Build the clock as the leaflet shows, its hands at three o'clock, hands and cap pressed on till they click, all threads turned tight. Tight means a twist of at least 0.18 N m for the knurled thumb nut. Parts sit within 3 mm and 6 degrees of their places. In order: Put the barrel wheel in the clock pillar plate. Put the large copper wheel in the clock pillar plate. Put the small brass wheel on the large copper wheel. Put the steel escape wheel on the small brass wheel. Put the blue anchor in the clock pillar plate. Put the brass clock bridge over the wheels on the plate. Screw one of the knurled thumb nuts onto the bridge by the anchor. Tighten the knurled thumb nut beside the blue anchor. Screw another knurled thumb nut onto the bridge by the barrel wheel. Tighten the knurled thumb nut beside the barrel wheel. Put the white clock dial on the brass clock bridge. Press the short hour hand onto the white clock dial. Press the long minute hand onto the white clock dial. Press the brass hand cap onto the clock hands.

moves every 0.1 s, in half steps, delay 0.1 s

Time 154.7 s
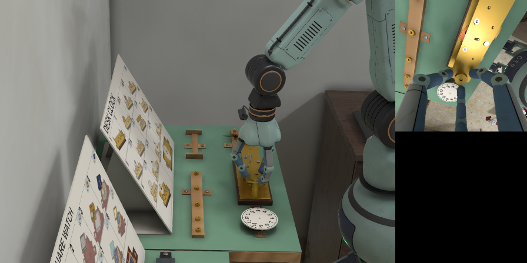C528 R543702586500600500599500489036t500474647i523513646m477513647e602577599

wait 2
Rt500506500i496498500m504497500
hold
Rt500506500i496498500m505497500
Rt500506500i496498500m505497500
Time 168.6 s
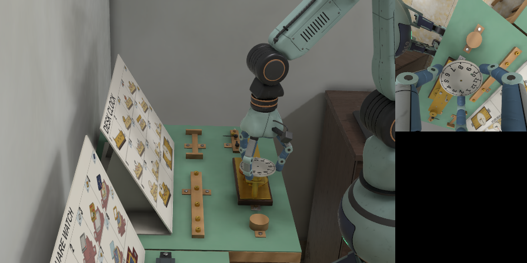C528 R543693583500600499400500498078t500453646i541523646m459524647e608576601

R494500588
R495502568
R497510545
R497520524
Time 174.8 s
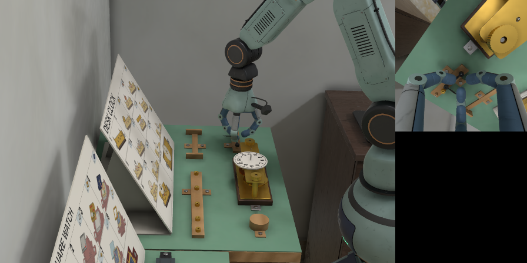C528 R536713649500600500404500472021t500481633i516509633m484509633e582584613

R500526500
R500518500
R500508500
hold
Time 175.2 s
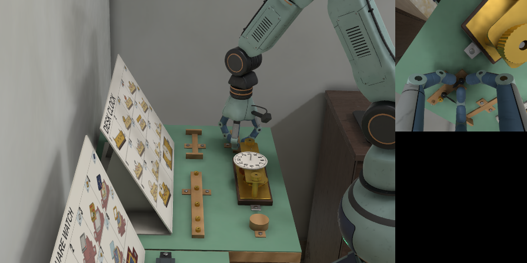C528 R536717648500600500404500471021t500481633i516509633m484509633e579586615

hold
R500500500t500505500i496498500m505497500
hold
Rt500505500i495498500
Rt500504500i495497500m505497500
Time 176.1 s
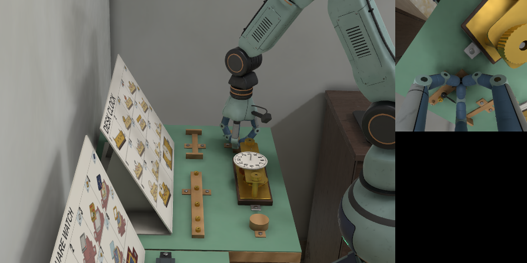C528 R536717648500600500404500471006t500489633i510506634m491505634e579586615

R500502500
R500492500
R500480500t500504498i494497496m506496496
R500466500t500505497i493496495m506496495
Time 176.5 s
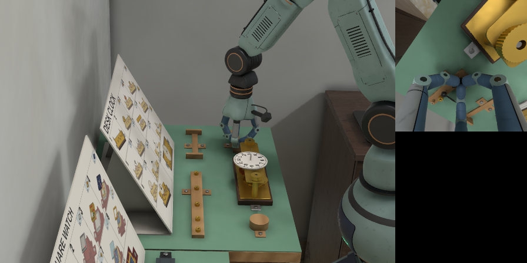C528 R536716648500600500404500471006t500488632i510505633m491505633e579586615

R501452499i493496494m507496494
R501438499
R501430493t500506495i491495493m508495493
R503436476
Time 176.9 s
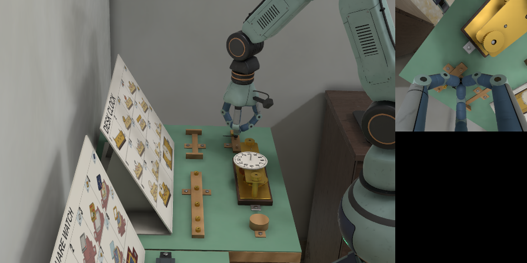C528 R536705648500600500404500471006t500488633i510505633m491505633e586583611

R505452456t500507495i490495492m510494492
R508472437t500508495i489494492
R510486420
R511494410
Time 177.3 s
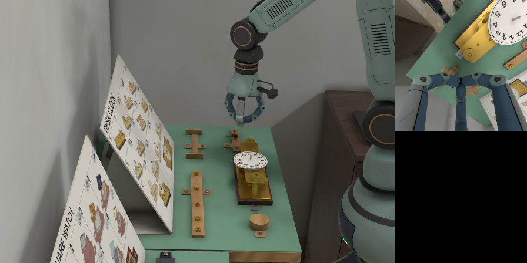C528 R538696637500600501404500471006t500488632i510505633m491505633e596579604

R510498402
R511498400
R512498406497502500500
R508500422
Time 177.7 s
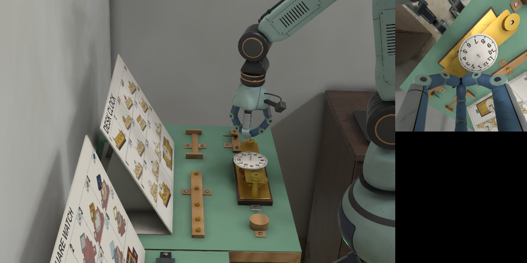C528 R540695616500600501404500471006t500488633i510505633m491505633e604576600

R505506443
R502514467
R501522484
R500516494
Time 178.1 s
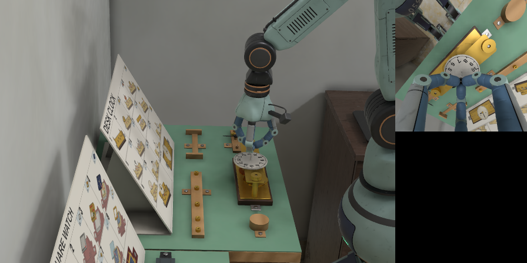C528 R541697605500600500404500472006t500488633i510505633m491505633e607576600

R500506500
R500502500500500500500
R500500500
hold
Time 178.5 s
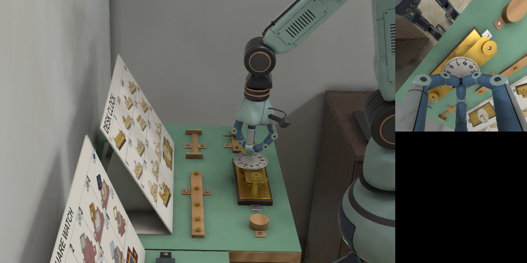C528 R541698605500600500404500472006t500488633i510505633m491505633e605576600

Rt500510493i486493489m512492490
R500502500t500515488i480489481m519488482
R499508501t500516487i479488479m520487480
R499514501i478488479
R500518500t500517486i478488478m521487479
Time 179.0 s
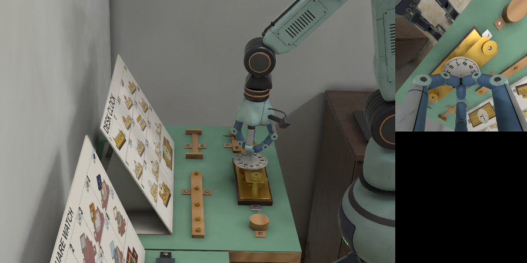C528 R541699605500600500404500472006t500489633i510505633m491505633e604576600

R500520500i477487477m522486478
R500520500
R500518500
R501514499
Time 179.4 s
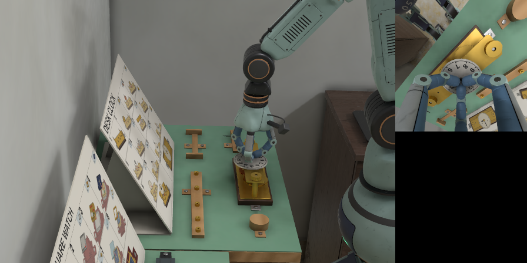C528 R541703605500600500404500472006t500489633i510505633m491505633e601577600

R500512500
Rm522487477
R500506500
R500502500
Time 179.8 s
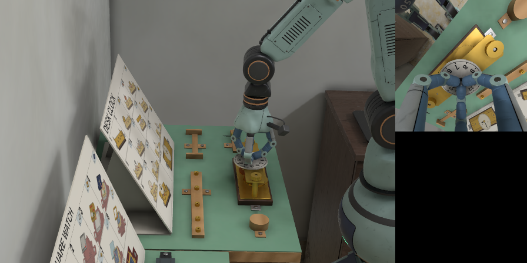C528 R541704605500600500404500472006t500489632i510505633m491505633e600577600

R501498499
R500494500
hold
hold
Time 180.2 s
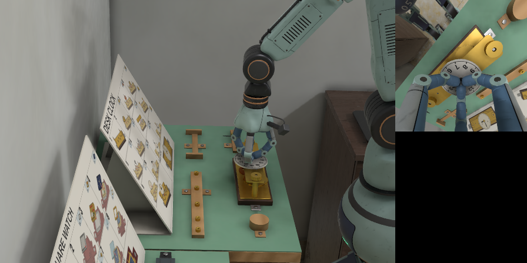C528 R541703605500600500404500472006t500489632i510505633m491505633e601577600

hold
R500502500
R501506499
hold
hold
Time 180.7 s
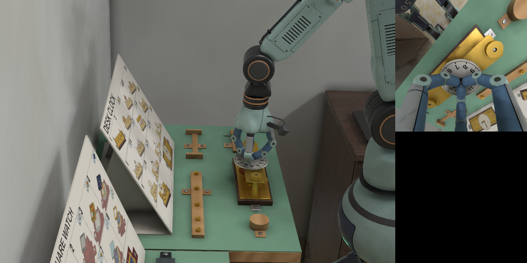C528 R541703605500600500404500472006t500489632i510505633m491505633e601577600

Rt500513490i482490484m518489484
Rt500505497i493496495m507496495
Rt500499500i501500500m499500500
Rt500497500i503502500m497502500
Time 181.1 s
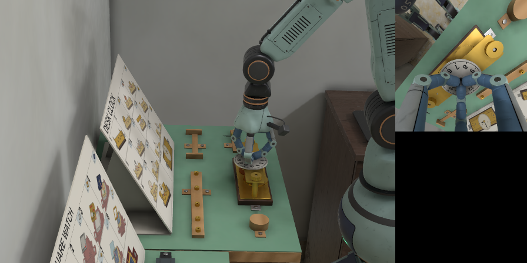C528 R541703605500600500404500472006t500489633i510505633m491505633e600577600

Rt500494500i505503500m495503500
Rt500494500i506504500m492504500
Rm495503500
hold
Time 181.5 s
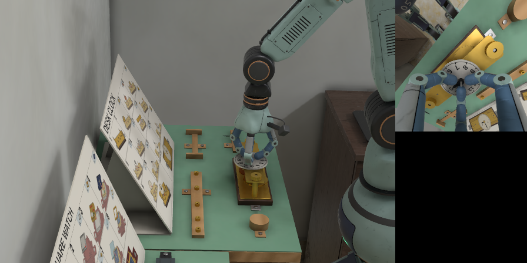C528 R541704605500600500404500472018t500483632i515508633m486508633e600577600

R499498501
R499490501
R501478501
R501468501500498500500
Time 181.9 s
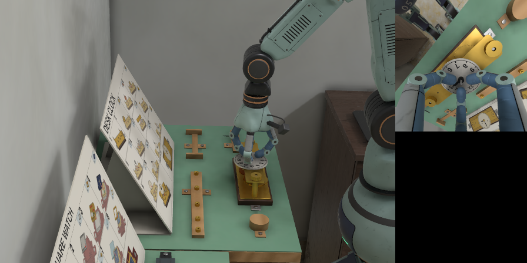C528 R541702605500600500404500472021t500482632i516509633m484509633e601577600

R499466507
R497476524500496500500
R494490546500494500500
R490496571500494500500
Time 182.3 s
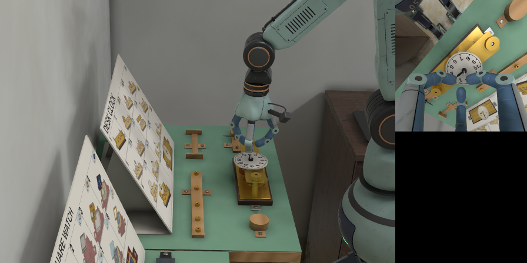C528 R541696609500600500405500470021t500482632i516509633m484509633e606576600

R487500593500494500500
R488500607501494499500
R486500611503494500500
R488500610503494500500
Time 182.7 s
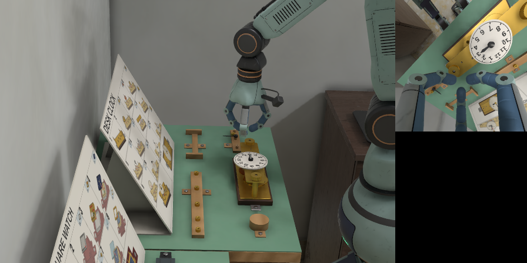C528 R538696630500600499406500465021t500482632i516509633m484509633e600577601

R486502608501494501500
R486506603501494501500
R488512591503494500500
R491532576503494500500
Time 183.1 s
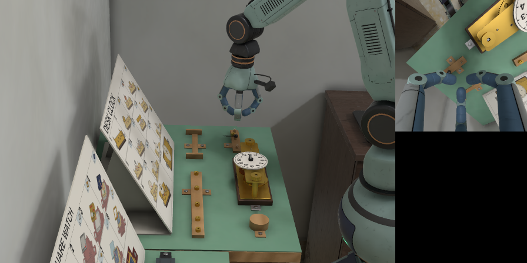C528 R535697652500600499408499461021t500482632i516509633m484509633e591580609

R493554556503496500500
R496556531501496499500
R498544511
R499524501501498501500
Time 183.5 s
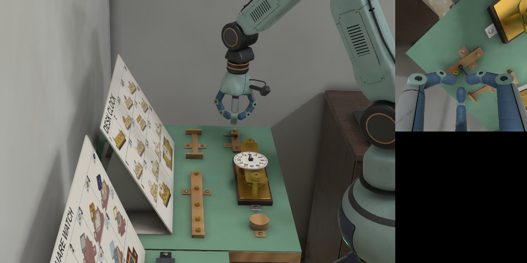C528 R534707663501600499409500458021t500482632i516509633m484509633e582586618

hold
R500502500
hold
hold
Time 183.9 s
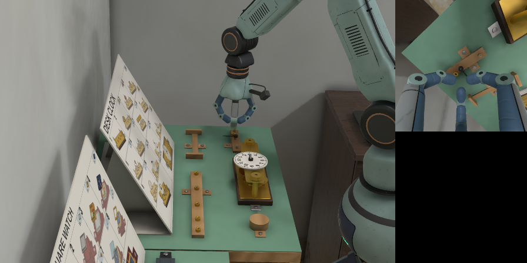C528 R534709663500600500410500457021t500482632i516509633m484509633e580587619

hold
R507512495500502500500
R512526492
R511532494500502500500
R505530497
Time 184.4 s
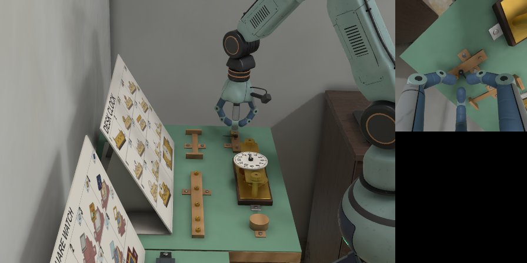C528 R535712662500600500409500458021t500482632i516509633m484509633e580587619

R501526499
R500518500
R500508500
hold
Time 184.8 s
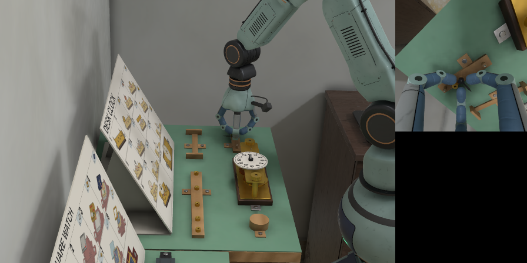C528 R536717661500600500409500459021t500482632i516509633m484509633e577589621

hold
Rt500505500i496497500m505497500
hold
Rt500505500i495497500
Rt500504501i495498500m505497500
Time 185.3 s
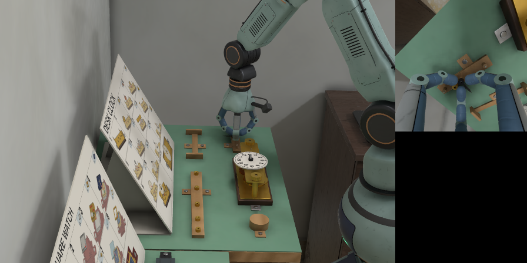C528 R536717661500600500409500459014t500485632i514508633m487508633e577589621

Rt500504501i495498500m505497500
Rt500504500i495497500m505497500
Rt500501499i499499499m501499499
Rt500504496i495497495m505497495
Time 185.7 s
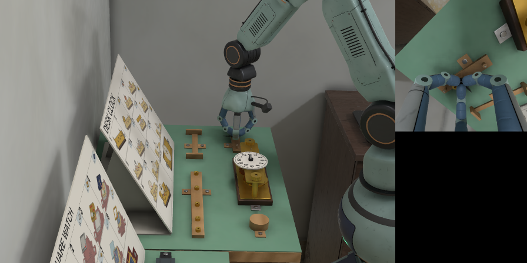C528 R536717661500600500409500459006t500489634i510506634m491506634e577589621

hold
R500492500i494497495
R500478500m506496495
R500464500500502500500t500505497i492496495
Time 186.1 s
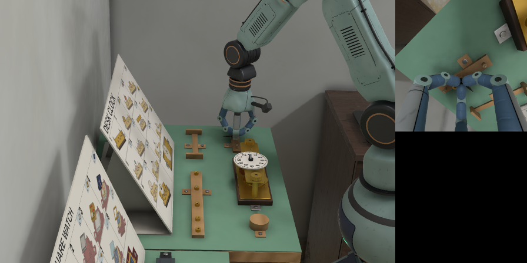C528 R536717661500600500409500459006t500489633i510506633m491506633e577589621

R500452500i492496494m507495494
R500438497500504500500t500506496i491495494m508495494
R502430491i490495493
R503438473500504500500t500507495i489495492m509494493
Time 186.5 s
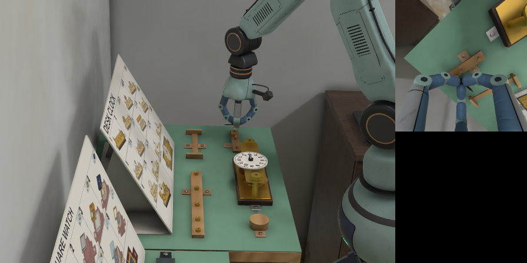C528 R536706661500600500408500461006t500489633i510505633m491506633e583585617

R504450453500506500500
R506472433t500508495i488494491m510493492
R507488417499504499500
R507496405499504499500
